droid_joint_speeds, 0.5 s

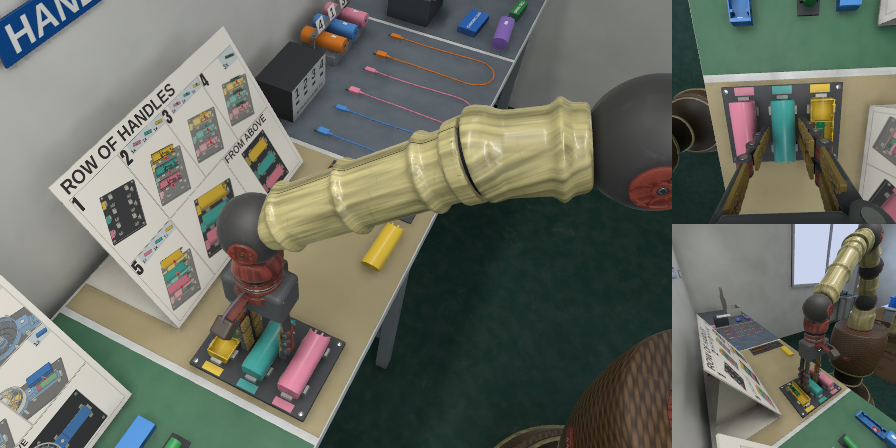R joints -1 29 24 73 0 53 105, 709 10 42, 0 0 -100, 97 -25 0, 46. Torso joints 111. Camera 536 403 864, 11 -61 -79, -98 -21 2

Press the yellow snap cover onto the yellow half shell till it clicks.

[0.00, -0.04, -0.03, 0.00, 0.00, 0.07, 0.00, 0.65, 0.000]
